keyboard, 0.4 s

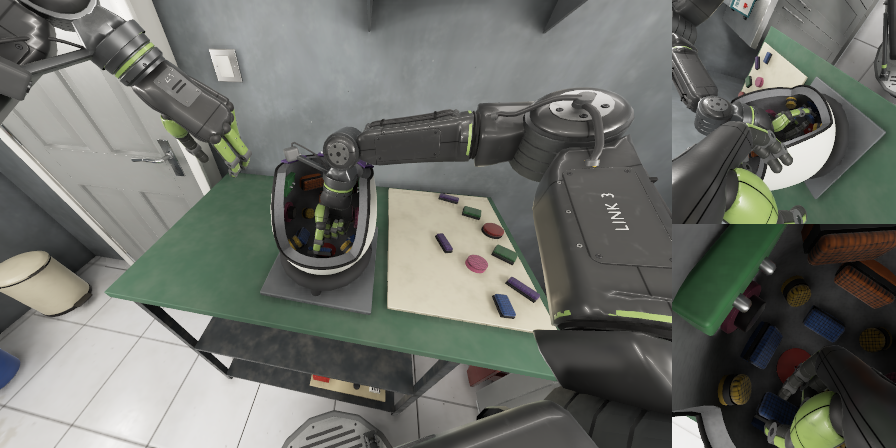R -39 383 338, -25 71 -66, 8 69 72, 12, tips 16 28 124, 16 65 125, 7 45 63, -10 43 56, -22 41 51. L -200 181 353, -12 91 40, -95 -22 23, 43, tips 15 -18 124, 24 -76 125, 6 -76 125, -10 -40 66, -21 -39 59. Base. Camera 502, 0 68 73, 100 0 0

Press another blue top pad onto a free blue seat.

R> d1 x12 thumb 0 3 -1 index 0 -3 -1
